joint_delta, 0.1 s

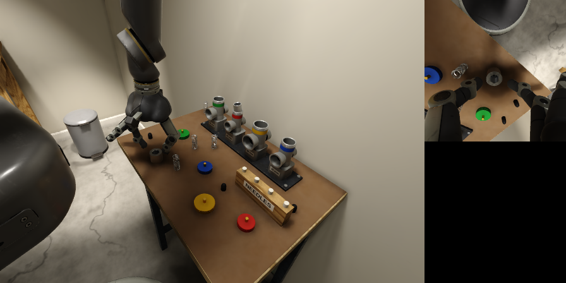R joints 5 44 25 129 -61 20 -46, 423 140 61, -2 5 -100, -34 94 5, 50, tips 0 -38 176, 30 124 158, 0 35 178, -30 125 157. Torso joints 885. Camera 118 -279 458, 65 45 -61, 58 -81 3

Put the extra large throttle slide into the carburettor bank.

R495505494498497496504499t500500500i500501499m500500500r500500500
